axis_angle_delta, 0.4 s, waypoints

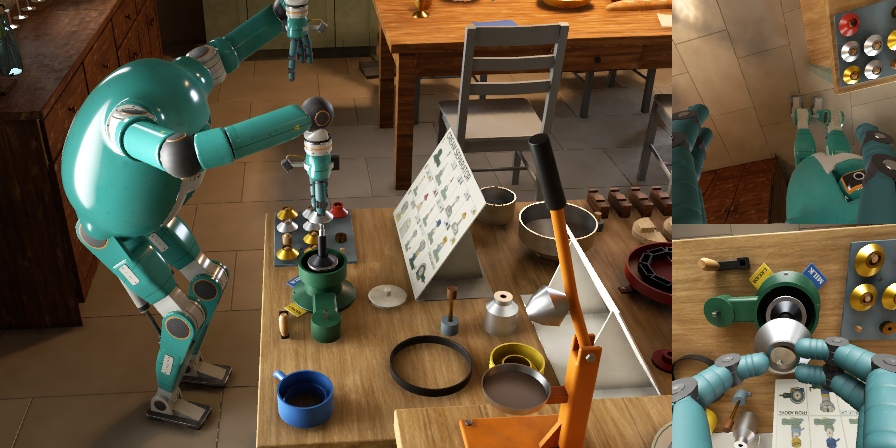R 577 -320 977, 2 -5 -100, -29 95 -5, 20, tips 0 -21 130, 12 17 131, -12 16 130. L 375 229 1114, 0 0 -100, 0 -100 0, 126, tips 0 75 145, 12 -74 147, -12 -74 147. Base. Camera 997 -1829 1871, -21 83 -51, 97 24 -2

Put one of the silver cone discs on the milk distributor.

right position: 0.3 -0.6 -1.0; rotation: -0.70 -0.63 0.34 0.5; gripper: 0.5; thumb: 0.0 0.6 -0.3; index: 0.0 -0.5 -0.3; middle: 0.0 -0.4 -0.2
left position: 0.0 0.0 0.0
base: 0.0 0.0 0.0
